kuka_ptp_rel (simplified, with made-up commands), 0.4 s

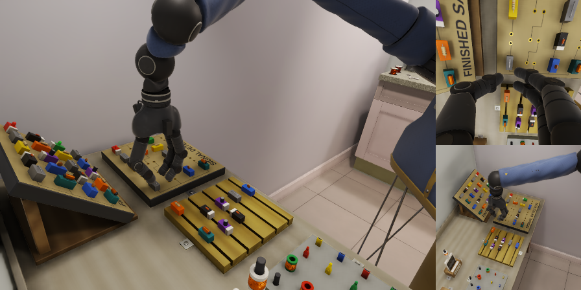R joints 116 5 -122 84 -63 28 -57, 830 93 864, 1 1 -100, -69 -72 -1, 19, tips 0 -21 176, 15 20 178, -15 21 178. Torso joints 524. Base. Camera 667 663 1261, 4 -88 -47, -99 -8 7

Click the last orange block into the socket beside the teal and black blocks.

PTP_REL {A1 0.05, A2 -2.17, A3 2.38, A4 4.17, A5 0.65, A6 -1.93, A7 5.84}
GRIP(20.7)
SET_thumb({thumb_x 0.0, thumb_y -1.1, thumb_z 0.6})
SET_index({index_x 0.0, index_y 1.0, index_z -0.3})
